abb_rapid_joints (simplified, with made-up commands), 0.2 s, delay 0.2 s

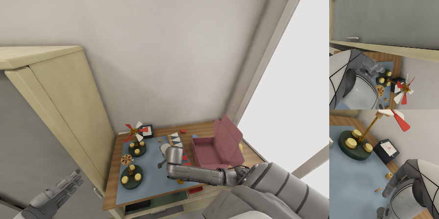R joints 2 42 -39 124 -5 -79 57, 490 -293 944, 4 -14 -99, 99 -12 6, 11, tips 16 30 122, 18 67 124, 7 47 80, -11 44 71. L joints 5 30 0 144 -135 79 -37, 465 114 1212, 54 -84 -1, -45 -30 84, 104, tips 9 10 133, 25 -112 135, 6 -113 135, -11 -113 131. Torso joints 908. Base. Camera 128 -49 1626, 69 -45 -56, -55 -84 0
T_ROB_R: MoveAbsJ [2.3,41.6,-39.3,124.1,-5.4,-79.2,57.2], v10, fine, tool0;
T_ROB_R: g_MoveTo 11.2;
T_ROB_R: Set_thumb [16.3,30.0,122.1];
T_ROB_R: Set_index [18.4,67.5,123.7];
T_ROB_R: Set_middle [7.0,47.4,80.0];
T_ROB_R: Set_ring [-10.7,44.0,71.0];
T_ROB_L: MoveAbsJ [4.6,29.8,-0.1,144.3,-135.1,79.2,-36.9], v10, fine, tool0;
T_ROB_L: g_MoveTo 103.7;
T_ROB_L: Set_thumb [8.8,9.9,133.1];
T_ROB_L: Set_index [24.9,-112.5,134.8];
T_ROB_L: Set_middle [6.5,-112.6,135.3];
T_ROB_L: Set_ring [-11.4,-113.3,131.3];
Set_torso [908.1];
Set_base [0.0,0.0,0.0];

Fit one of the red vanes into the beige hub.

T_ROB_R: MoveAbsJ [-8.3,41.1,-31.7,120.1,-6.9,-73.6,67.6], v300, fine, tool0;
T_ROB_R: g_MoveTo 7.7;
T_ROB_R: Set_thumb [16.3,32.6,121.7];
T_ROB_R: Set_index [18.3,65.9,123.2];
T_ROB_R: Set_middle [7.0,46.9,79.5];
T_ROB_R: Set_ring [-10.7,44.0,71.1];
T_ROB_L: MoveAbsJ [4.6,29.8,-0.2,144.3,-135.2,79.2,-36.9], v10, fine, tool0;
Set_base [0.0,-0.1,0.0];
